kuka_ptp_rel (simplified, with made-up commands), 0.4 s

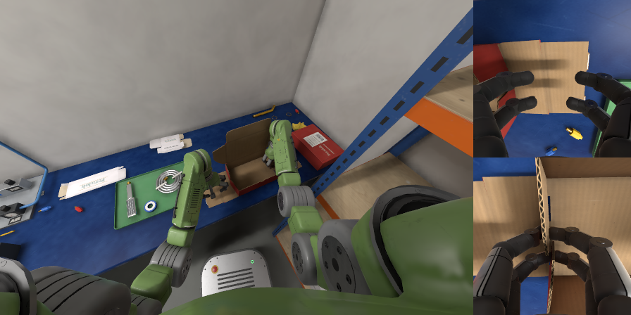R joints 10 7 47 46 133 128 18, 547 -281 29, -4 -1 -100, -28 96 0, 0, tips 18 -11 148, 18 1 137, -18 7 140, -18 -7 140. L joints -21 -10 37 90 125 150 61, 430 38 61, 2 -12 -99, -17 98 -13, 47, tips 18 34 134, 18 -29 130, -18 -27 131, -18 27 131. Torso joints 694. Base. Head -10 54. Camera 104 -12 752, 58 -10 -81, -17 -99 0

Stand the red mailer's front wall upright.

R: PTP_REL {A1 -0.35, A2 -0.25, A3 0.06, A4 0.22, A5 -0.04, A6 0.09, A7 0.30}
L: PTP_REL {A1 6.41, A2 -4.81, A3 -2.81, A4 4.36, A5 7.15, A6 -5.61, A7 -7.24}
L: GRIP(40.2)
L: SET_thumb({thumb_x 0.0, thumb_y -4.8, thumb_z -0.7})
